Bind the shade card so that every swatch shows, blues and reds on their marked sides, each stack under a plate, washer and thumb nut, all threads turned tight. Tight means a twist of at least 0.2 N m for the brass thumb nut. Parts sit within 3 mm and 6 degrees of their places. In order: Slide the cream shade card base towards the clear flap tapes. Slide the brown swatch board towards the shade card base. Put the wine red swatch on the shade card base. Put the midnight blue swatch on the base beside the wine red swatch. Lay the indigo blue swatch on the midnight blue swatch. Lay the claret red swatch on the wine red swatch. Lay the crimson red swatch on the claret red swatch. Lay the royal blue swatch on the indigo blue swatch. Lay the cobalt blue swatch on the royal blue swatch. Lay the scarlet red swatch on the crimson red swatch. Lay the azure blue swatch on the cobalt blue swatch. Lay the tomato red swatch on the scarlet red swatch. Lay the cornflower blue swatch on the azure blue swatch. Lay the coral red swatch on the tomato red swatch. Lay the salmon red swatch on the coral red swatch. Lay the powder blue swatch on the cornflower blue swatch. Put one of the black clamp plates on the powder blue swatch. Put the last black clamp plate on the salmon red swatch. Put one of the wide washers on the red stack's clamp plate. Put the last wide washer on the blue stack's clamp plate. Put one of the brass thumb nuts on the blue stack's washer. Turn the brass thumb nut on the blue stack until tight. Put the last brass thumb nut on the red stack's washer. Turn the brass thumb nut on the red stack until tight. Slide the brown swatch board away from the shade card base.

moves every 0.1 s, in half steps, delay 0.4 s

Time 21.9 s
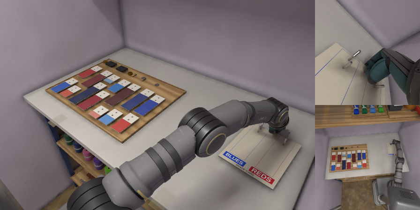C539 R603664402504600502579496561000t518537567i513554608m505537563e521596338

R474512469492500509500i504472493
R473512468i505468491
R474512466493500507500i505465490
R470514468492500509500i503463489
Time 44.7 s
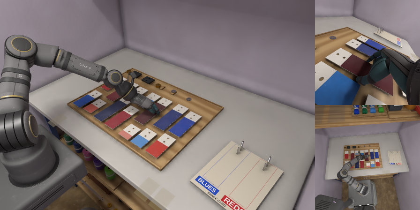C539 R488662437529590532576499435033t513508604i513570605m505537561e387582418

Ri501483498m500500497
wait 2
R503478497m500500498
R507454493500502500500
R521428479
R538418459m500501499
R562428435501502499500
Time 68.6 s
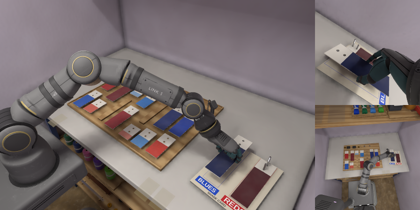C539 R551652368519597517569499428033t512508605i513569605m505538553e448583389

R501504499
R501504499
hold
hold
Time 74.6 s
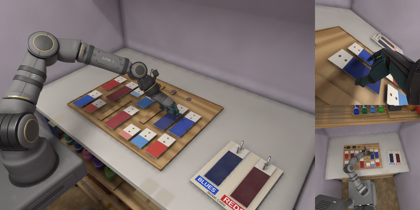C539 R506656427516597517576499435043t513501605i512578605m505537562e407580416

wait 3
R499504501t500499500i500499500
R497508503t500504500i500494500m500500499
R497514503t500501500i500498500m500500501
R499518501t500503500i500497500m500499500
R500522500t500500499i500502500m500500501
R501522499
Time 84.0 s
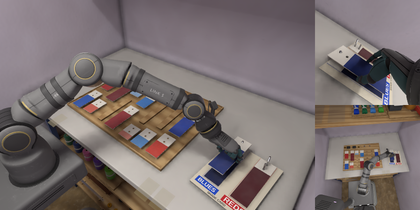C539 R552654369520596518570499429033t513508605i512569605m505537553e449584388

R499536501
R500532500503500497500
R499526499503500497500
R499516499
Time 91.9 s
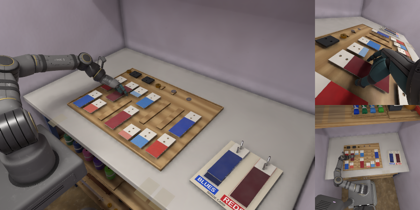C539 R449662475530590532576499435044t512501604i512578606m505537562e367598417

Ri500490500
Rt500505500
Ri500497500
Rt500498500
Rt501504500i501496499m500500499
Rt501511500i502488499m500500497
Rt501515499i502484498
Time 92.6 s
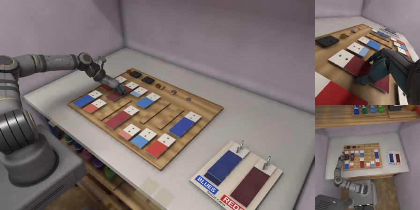C539 R449662475530590532576499435036t513505605i512570606m505537562e367598417

Rm500500497
Rt501517499i501484498m500500497
hold
Rm500500497
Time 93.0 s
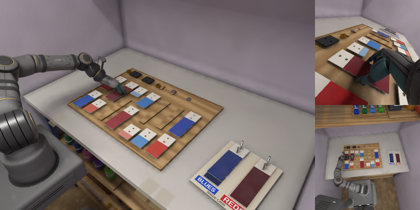C539 R449662475530590532576499435034t513506605i513569605m505537561e367598417

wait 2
R503476497m500500498
R508452491
R523426477
R542416457m500501498
R568426432500502500500
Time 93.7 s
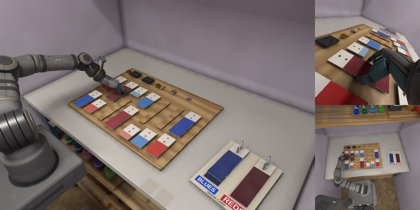C539 R449662475530590532576499435033t513507605i513568605m505537556e367598417

R587448409
R601472395500504500500
R608488388
R610496386501504499500
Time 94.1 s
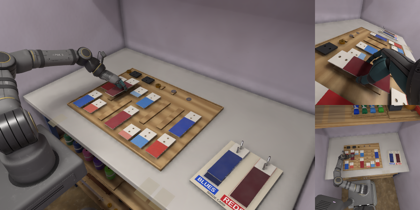C539 R452653472529590532576499435033t513507605i513568605m505537554e367593415

R608498385
R608500385
R608500385501502499500
R610500386
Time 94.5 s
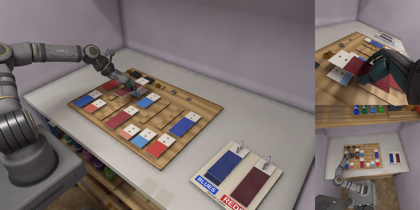C539 R466647458530590532575499434034t513507605i513568605m505538553e370584413

R610500386501504499500
R610498386
R610498386
R610498386
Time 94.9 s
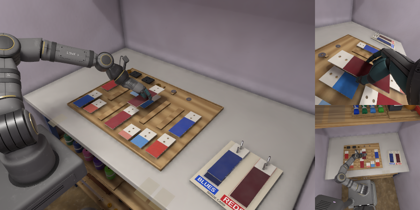C539 R483647440530589533574499433034t513507605i513568605m505538553e380578413

R610498386501502499500
R610498386
R608498385501504499500
R608498385
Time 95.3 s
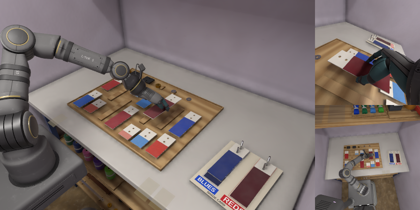C539 R500647423531589533573499432034t513507605i513568605m505538553e395572412

R608498385
R608498385
R610498383500502497500
R610498383501504499500
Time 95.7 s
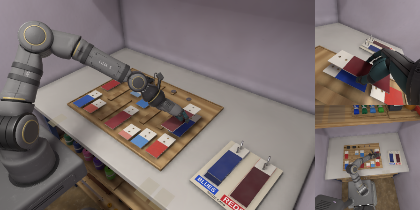C539 R517647405532589533572500431034t513507605i513568605m505538553e413568405

R610498383
R608498385501504499500
R608500385
R606502388
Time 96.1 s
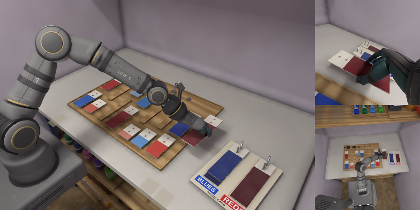C539 R534647388532589532572499430034t513507605i513568605m505538553e431568394

R601504392501502499500
R586506408
R566510428501502499500
R541514456
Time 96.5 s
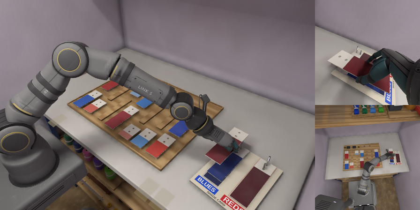C539 R552646370533589532571499429034t513507605i513568605m505538553e445573381

R521516479
R507514493
R501512499t502516499i500485498
hold
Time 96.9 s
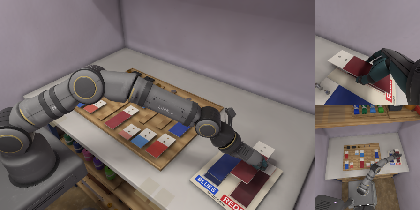C539 R566647355534588532570500429034t513507605i513568605m505538553e456585369

R500504500
hold
hold
hold
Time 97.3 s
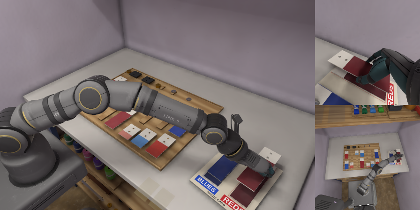C539 R569649352534588532570499428034t513507605i513568605m505538553e458589367

hold
Rt499516498i502485498
R497500503
hold
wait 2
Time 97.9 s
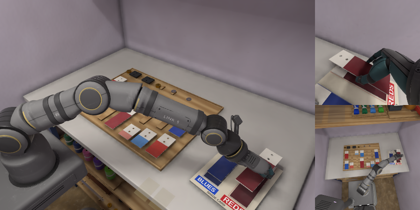C539 R569650352534588532570499428034t514507605i512568605m505538553e458589367

hold
hold
hold
hold
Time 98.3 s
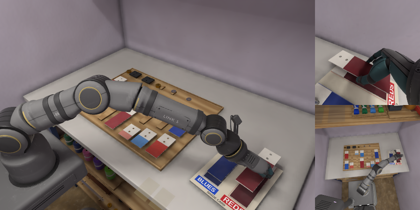C539 R568650352534588532570499428034t513507604i512568605m505538553e458589367

R501502501
R501508501499498499500
R501512501
R501514501
hold
R501508499
R499504499
R497504500
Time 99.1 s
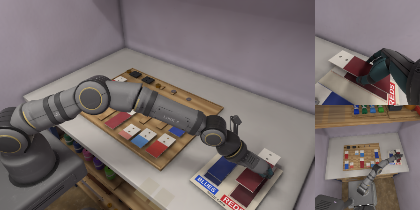C539 R569651352534588532570499429034t513507604i512568605m505538553e458590367

R497504503
R499504504
R500504503
R500504500
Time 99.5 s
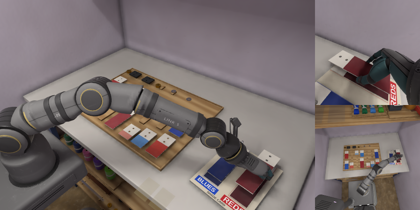C539 R569653352534588532570498429034t513507604i512568605m505538553e458590367

R500504500
hold
R500502500
hold
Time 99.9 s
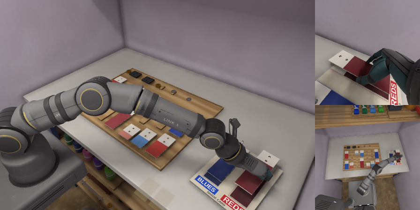C539 R568653352534588532570499429033t513507604i512568605m505538553e458590367

hold
hold
R501502501
R501508501
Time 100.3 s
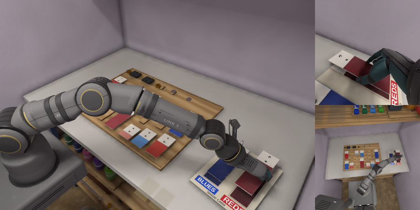C539 R568654352534588532570498429033t513507604i512568605m505538553e458591367

R500516500
R500524500
R500532500t499516499i502484498
R500536500
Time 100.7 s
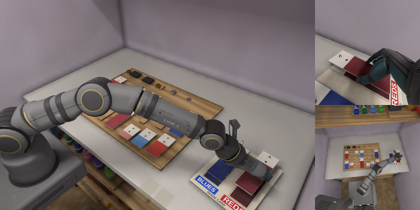C539 R569654352534588532570498429033t513507604i512568605m505538553e458591367

R500534500
R499528501
hold
hold
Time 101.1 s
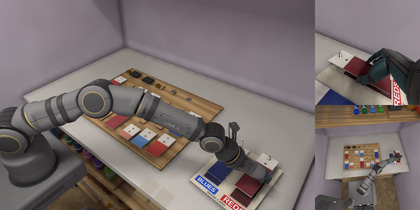C539 R569657352534588532570498429033t513507604i512568605m505538553e459593367

hold
hold
hold
hold
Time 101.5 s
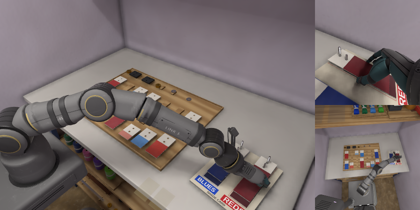C539 R569662352535588532570498429033t512507605i512568605m505538553e460595367

hold
Rt500508500i501492500
Rt500499500i500499500
Ri500501500
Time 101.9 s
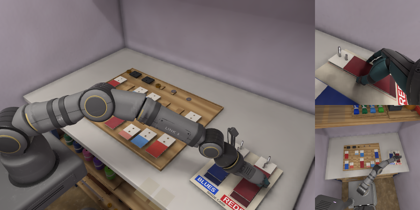C539 R569662352535588532570499429033t512507605i513568605m505538553e460595367

Rt500498500i500501500
Rt499497500i500501500
Rt499496500i500502500
Rt499492500i500507500m500499504
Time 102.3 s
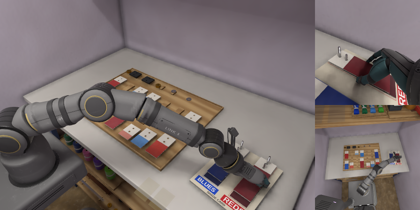C539 R569662352534588532570499429034t513507605i513569606m505538553e460595367

R500504503t499492500m500500505
Rt499492500m500500505
Rt498494499i500501500m500500505
R500500503m500499504
R500492503m500499504
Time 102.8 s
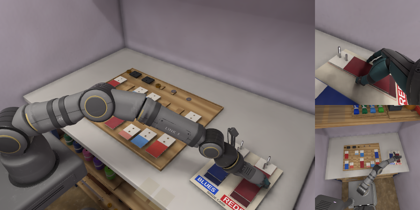C539 R569662352534588532570499429039t514504605i512573606m505538553e460595367

R499480501t497499499
R500466500
R500466500t500504500
R500476500t501505501
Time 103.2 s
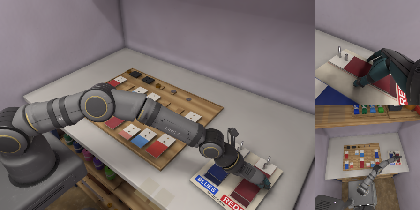C539 R569662352534588532570499429047t514497605i512577606m505537560e460595367

hold
hold
hold
hold
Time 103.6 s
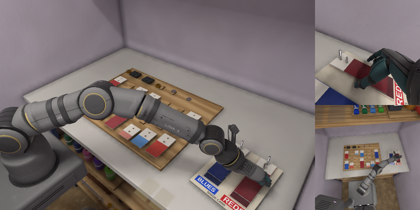C539 R569659352534588532570498429047t511497604i512577606m505536562e459593367

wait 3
R496480504t500502500i500497500
R487460513t501500500i500500499
R466444534t500504500i500496500
R442442555t500499500i500502500
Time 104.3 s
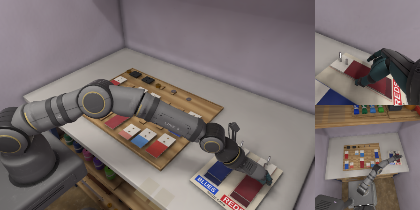C539 R569657352534588532570498429043t512501605i512577606m505536562e459592367

R420452578499498501500
R406466590
R397480598499496501500
R393488600
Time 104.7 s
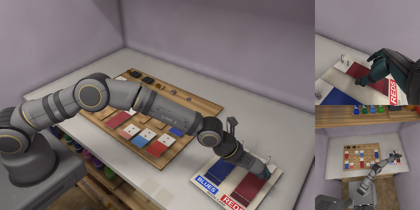C539 R566652355535588532570498429040t513503605i513575605m505536562e457588368

R390492600500498503500
R389494598500498503500
R387494597500498503500
R384494594
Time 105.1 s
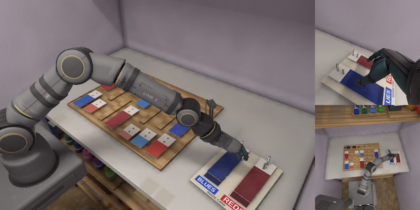C539 R552646368534588532571498430043t512501605i512577605m505536562e447574379

R383496593499498501500
R382496588499496501500
R380498587
R379498583
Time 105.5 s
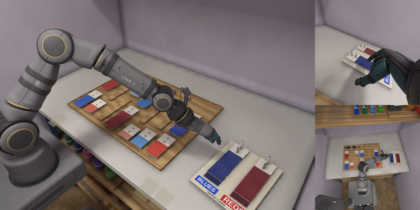C539 R534645384533589533572499431043t512501605i512577605m505536562e433567390

R376500580499498501500
R375502576499498501500
R373502571
R370506569499498501500
